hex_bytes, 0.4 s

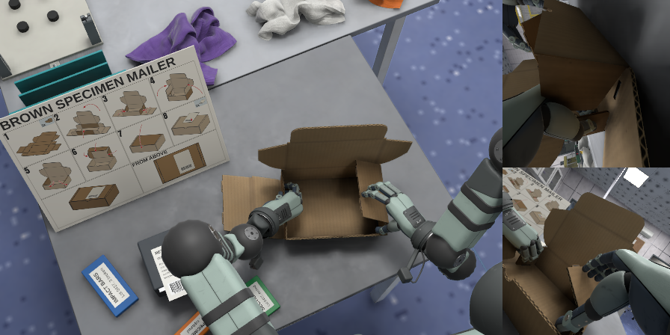R 230 1191 421, -53 77 36, -30 -57 77, 70, tips 11 -9 103, 18 74 106, 3 75 105, -10 78 102. L 51 1259 477, -7 70 71, -96 14 -24, 0, tips 7 -34 103, 18 -41 104, 7 -44 104, -10 -47 102. Base. Camera 1287, -2 92 40, 100 2 0

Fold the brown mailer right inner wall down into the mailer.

7AC77A86180A7FF8044108017A77F78088E47FA80185E809800800800800800800800800800FFF80E7F47FD8027EF80A7FF7F38118077EC801800800800
